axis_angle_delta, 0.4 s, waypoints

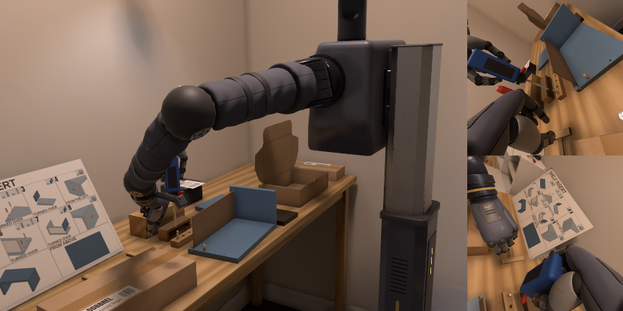R 499 220 216, -2 1 -100, 68 73 -1, 35, tips 16 21 124, 24 71 125, 7 72 125, -10 43 56, -22 42 51. L 452 350 108, 34 -3 -94, -29 95 -13, 6, tips 14 -32 125, 15 -62 126, 7 -43 74, -10 -40 66, -22 -39 59. Base. Camera -384 1145 569, 56 -79 -23, -82 -57 -4

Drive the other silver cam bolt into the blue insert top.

right position: -0.2 -0.1 0.2; rotation: 0.44 -0.13 -0.89 0.6; gripper: 2.1; thumb: 0.4 4.1 -1.7; index: -0.3 -2.2 -0.7; middle: -0.2 -2.2 -0.9; ring: 0.0 0.0 0.0; little: 0.0 0.0 0.0
left position: -0.1 -0.1 0.1; rotation: 0.19 0.74 -0.65 0.5; gripper: 0.5; thumb: 0.0 0.0 0.0; index: 0.0 0.0 0.0; middle: 0.0 0.0 0.0; ring: 0.0 0.0 0.0; little: 0.1 0.1 -0.1
base: 0.0 0.0 0.0
